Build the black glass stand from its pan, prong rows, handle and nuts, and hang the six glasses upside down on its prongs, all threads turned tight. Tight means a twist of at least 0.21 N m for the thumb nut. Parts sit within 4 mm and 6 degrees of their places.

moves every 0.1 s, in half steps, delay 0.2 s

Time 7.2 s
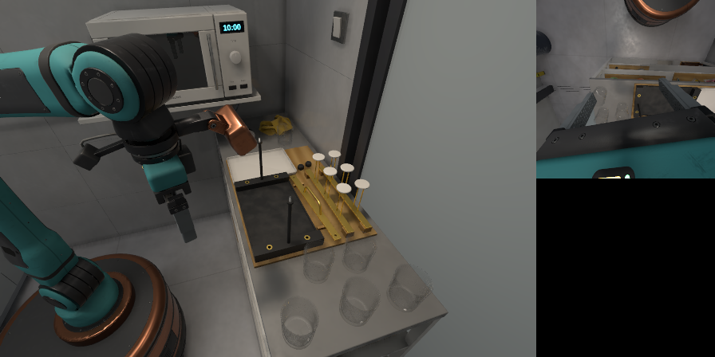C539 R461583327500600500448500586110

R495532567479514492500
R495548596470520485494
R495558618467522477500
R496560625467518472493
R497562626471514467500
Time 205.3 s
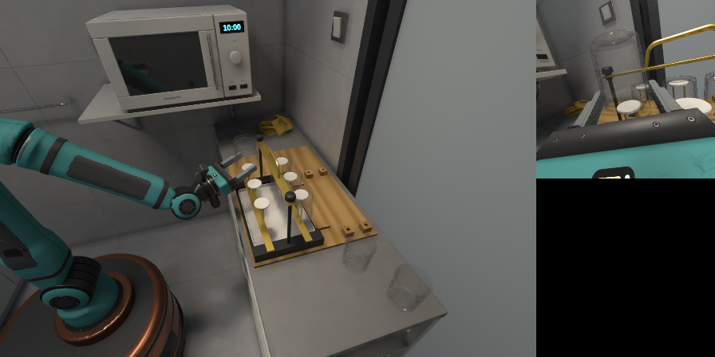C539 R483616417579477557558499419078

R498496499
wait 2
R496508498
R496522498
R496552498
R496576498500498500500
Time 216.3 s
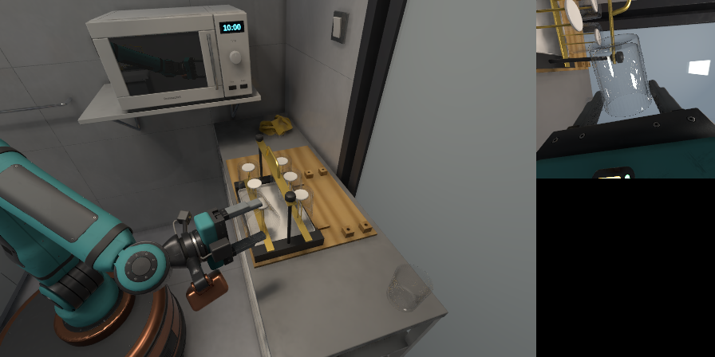C539 R495602342587502550497401510078

R469512581579492534500
R470512582579490535500
R470514581579488535500
R470514581576486535500
R468512582575486538500
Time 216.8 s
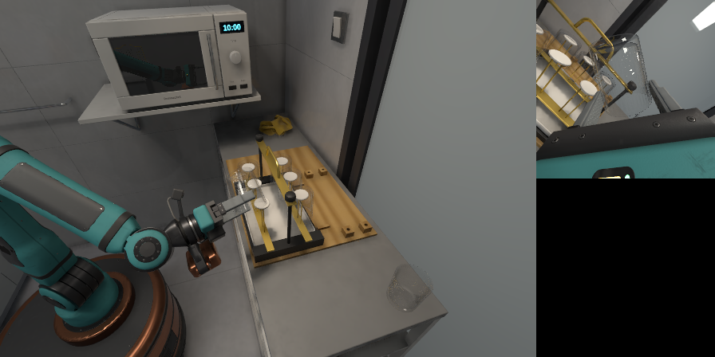C539 R489605360585493552524416450078

R470514581575484538500
R473512580573484537500
R479514578568484534500
R496516575553486528500
R516518570537488520500
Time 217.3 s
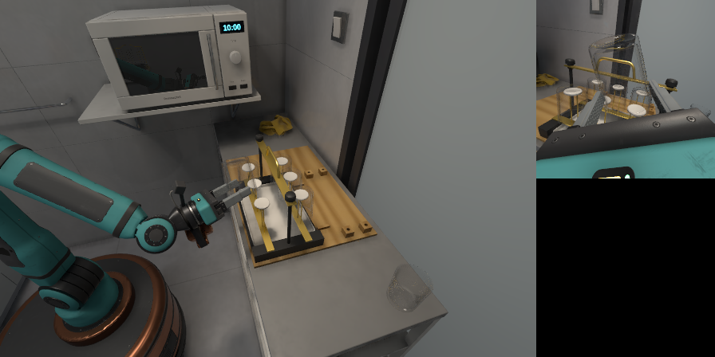C539 R482609379583486554548469418078

R534518558519492511500
R542516549
R532510532
R520504520
R506498507
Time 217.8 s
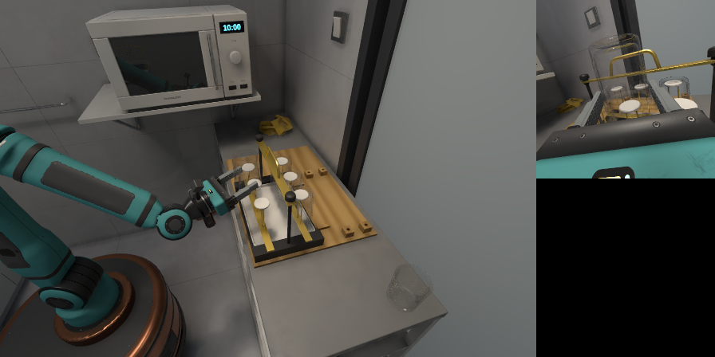C539 R487614394581483556557500418078

hold
hold
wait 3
R498508499
R498524499
R499554497500498500500
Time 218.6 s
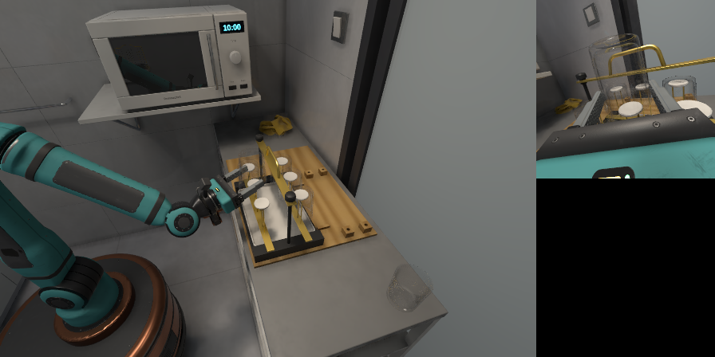C539 R489614396581483556557500418078

R497576497500492500500
R498588499500480500500
R501582503502472501500
R503568504502472501500
R501550503501480498500
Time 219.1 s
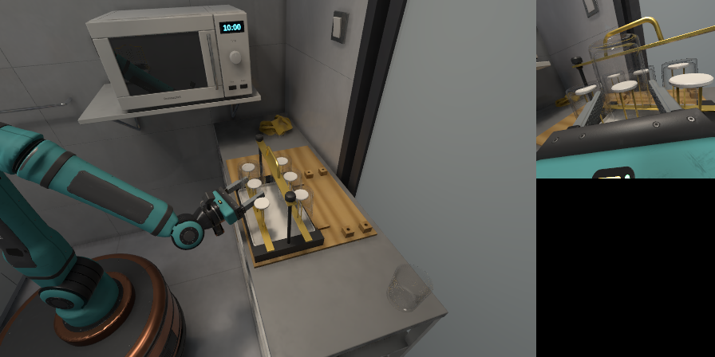C539 R489627395578483560561499420078

R498530503501488498500
R497516501500496500510
R497504500500498500506
hold
hold
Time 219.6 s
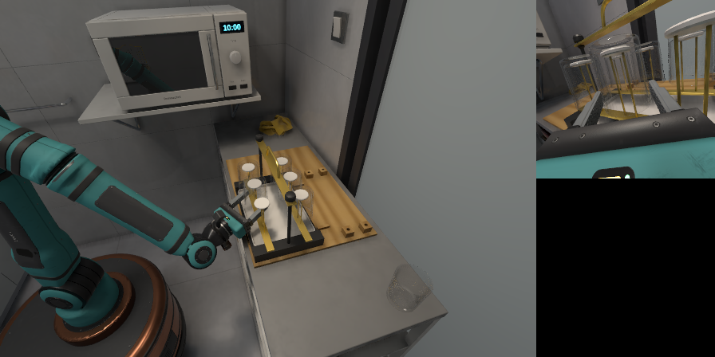C539 R490638396569482570571500430086

hold
hold
R489494492
R477492481
R454484457
R439478437495502497503
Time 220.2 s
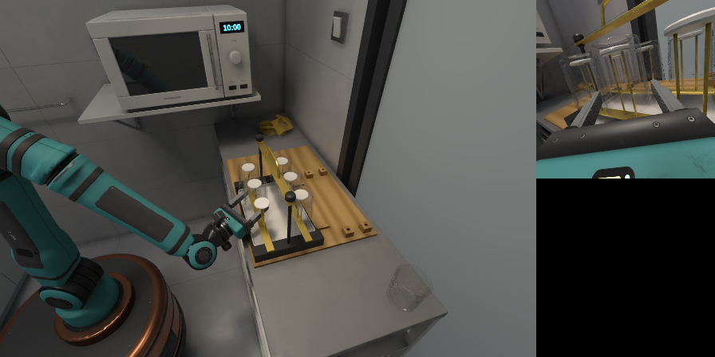C539 R489639396569482570572500430084

R448476421480506486500
R471478416464512472500
R498482413447518460500
R511484410437522454504
R516484409431522452500
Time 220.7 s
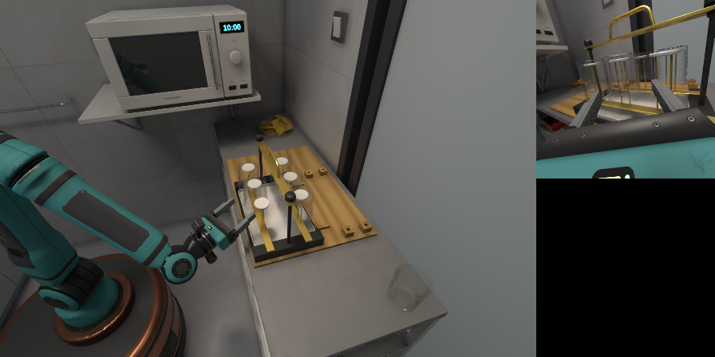C539 R480635382570484570569488428087

R520484410427522451500
R520484408427520452500
R521486409425518453505
R525486411424516455500
R530486414424514455500
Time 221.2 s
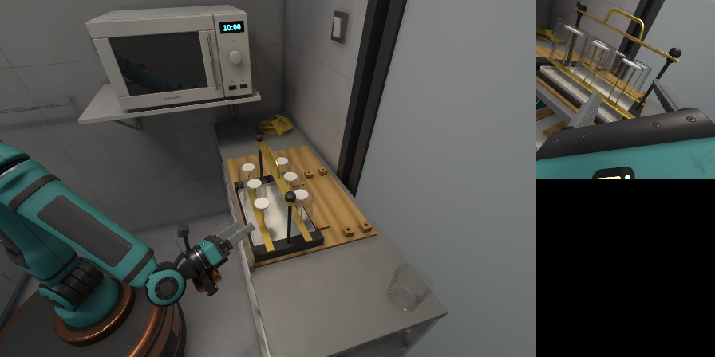C539 R484632361576493565542430442091

R541484419423512457500
R556484427424512459500
R575484435423510460500
R594486443422508461503
R613486452420506461500
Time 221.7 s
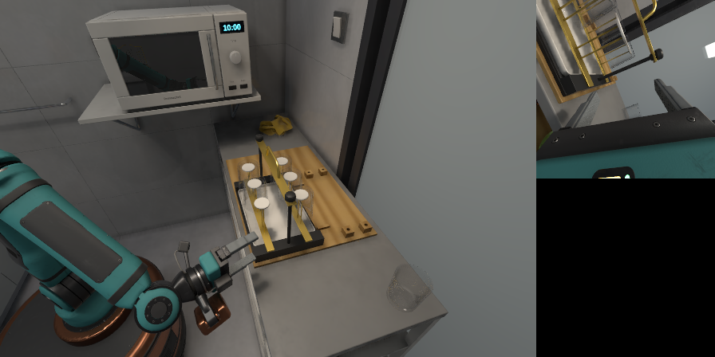C539 R494629340582503557505400498096

R628484458419506462500
R637484463419504462500
R642484464421504463500
R643484465420504464500
R643482465420504464500
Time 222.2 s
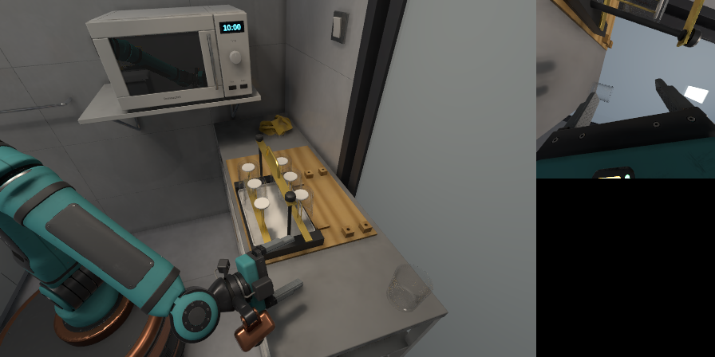C539 R521626330586512549478421558099

R643480464418504466500
R642486465420504468500
R630506472430502472500
R610530481443502477500
R577550494466502486500
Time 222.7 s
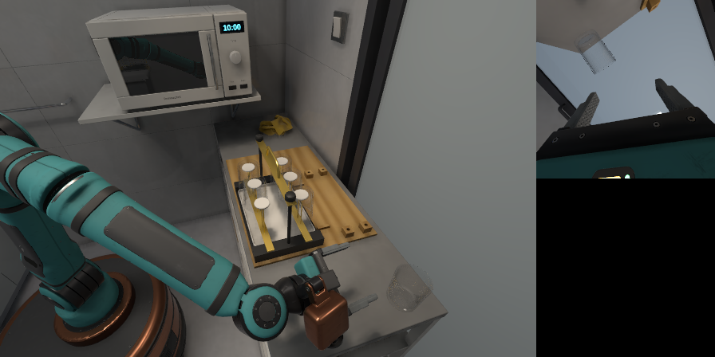C539 R551624322590517539466472590099

R543554503
R516538505
hold
hold
hold
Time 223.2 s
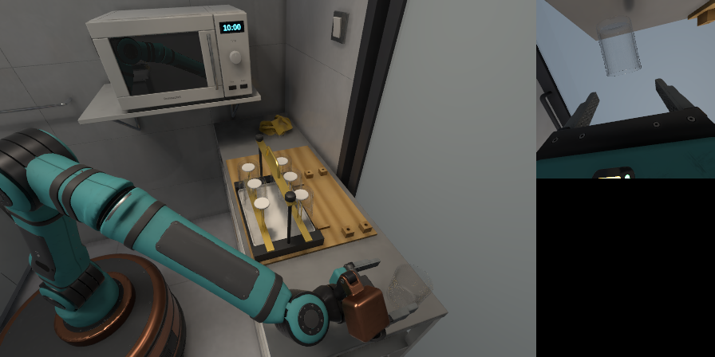C539 R568633320592518534466500594099

hold
R503502502
R513506505500500500497
R531518514500500500497
R546528520
R556536523
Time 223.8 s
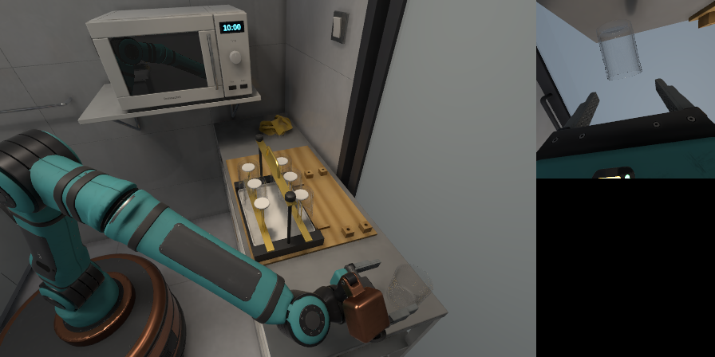C539 R569635320593517534466500594098

R555534520
R546528517
R534518513
R520510509
R509504505
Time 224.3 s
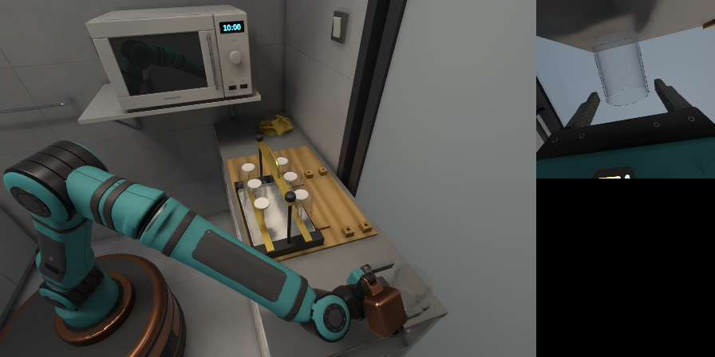C539 R581643325592518534466500594096

hold
hold
hold
R500496500499500497460
R500496500499500497460
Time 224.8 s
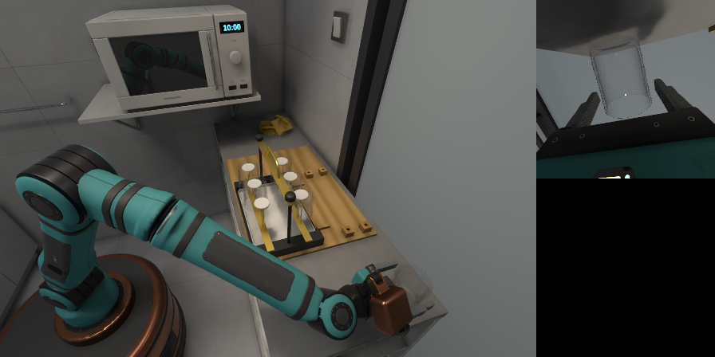C539 R583644326592518534466500594096

R500496500501500498460
R499496502501500498490
R497496501501500498490
R497496501499500497490
hold
hold
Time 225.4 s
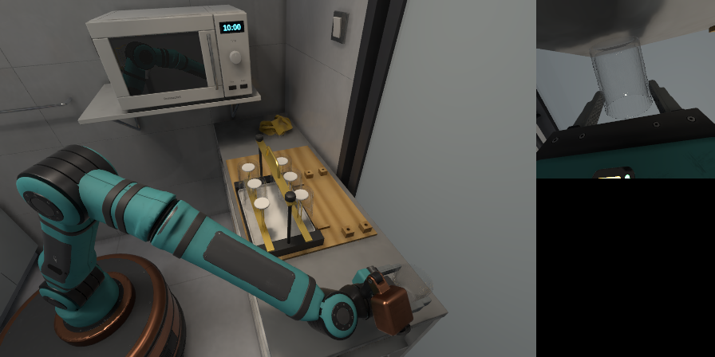C539 R584644326592518534465500594078

hold
hold
hold
R496482500
R489464498502500497500
